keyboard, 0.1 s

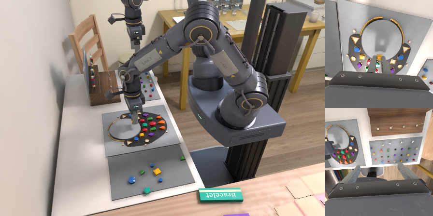R -117 463 1013, 0 100 0, -26 0 97, 110. L -111 647 768, 0 100 -1, -33 1 94, 14. Camera 1497, 0 61 79, 100 0 0

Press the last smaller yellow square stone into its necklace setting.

L> d2 f4 w17 e2 x13
